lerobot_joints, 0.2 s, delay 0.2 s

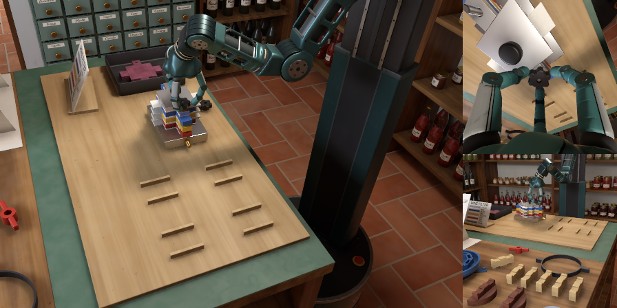R joints 27 20 100 -35 -98 -129, 430 -250 148, 0 0 -100, 1 100 0, 41, tips 0 -29 153, 25 15 153, -24 14 153. Torso joints 792. Base. Camera 1082 557 856, -55 -52 -65, -72 69 6
{"j1.pos": 27.1, "j2.pos": 20.1, "j3.pos": 100.0, "j4.pos": -35.4, "j5.pos": -97.9, "j6.pos": -128.6, "grip.pos": 28, "thumb_x.pos": 0.0, "thumb_y.pos": -29.4, "thumb_z.pos": 153.2, "index_x.pos": 25.5, "index_y.pos": 14.7, "index_z.pos": 153.3, "middle_x.pos": -23.7, "middle_y.pos": 13.7, "middle_z.pos": 152.8, "t1.pos": 792.2, "forward.pos": 0.0, "left.pos": 0.0, "turn_left.pos": 0.0}

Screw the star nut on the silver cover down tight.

{"j1.pos": 32.6, "j2.pos": 18.9, "j3.pos": 110.9, "j4.pos": -32.7, "j5.pos": -102.1, "j6.pos": -139.6, "grip.pos": 30, "thumb_x.pos": 0.0, "thumb_y.pos": -30.2, "thumb_z.pos": 152.1, "index_x.pos": 27.4, "index_y.pos": 15.7, "index_z.pos": 153.3, "middle_x.pos": -26.1, "middle_y.pos": 15.3, "middle_z.pos": 152.1, "t1.pos": 792.2, "forward.pos": 0.0, "left.pos": 0.0, "turn_left.pos": 0.0}
